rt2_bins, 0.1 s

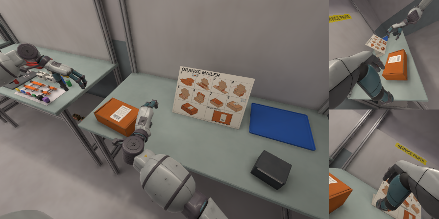R 697 -126 182, 74 8 -67, 67 6 74, 70, tips 21 13 153, 30 103 154, 6 103 154. L 700 367 229, 6 -16 -99, -36 92 -17, 90, tips 21 -3 154, 30 -113 154, 6 -114 155. Base. Camera 220 -422 772, 64 30 -71, 39 -92 -3

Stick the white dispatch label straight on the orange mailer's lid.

0 128 128 128 128 128 128 104 128 128 128 128 128 128 128 128 128 128 128 128 128 128 128 62 128 128 128 128 128 128 128 128 128 128 128 128
